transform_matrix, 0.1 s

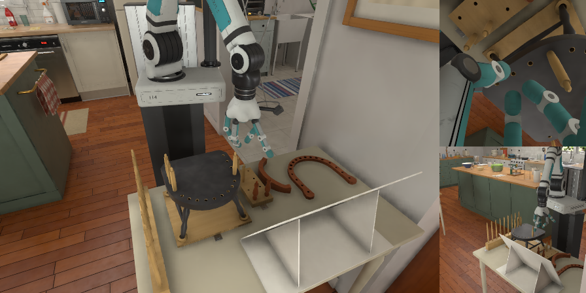R 384 229 242, 0 0 -100, 22 -97 1, 20, tips 0 -18 146, 110 -36 132, 11 15 146, -11 15 146, -109 -35 133. Base. Camera 996 66 662, -81 12 -58, 15 99 0
matrix: 0.975 0.224 0.002 0.384 0.224 -0.975 -0.005 0.229 0.001 0.005 -1.000 0.242; gripper: 0.020; thumb: 0.000 -0.018 0.146; index: 0.110 -0.036 0.132; middle: 0.011 0.015 0.146; ring: -0.011 0.015 0.146; little: -0.109 -0.035 0.133
base: 0.000 0.000 0.000

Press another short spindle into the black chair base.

matrix: 0.975 0.224 0.000 0.359 0.224 -0.975 0.000 0.245 0.000 0.000 -1.000 0.205; index: 0.113 -0.037 0.130; middle: 0.011 0.014 0.146; ring: -0.011 0.014 0.147; little: -0.112 -0.036 0.129
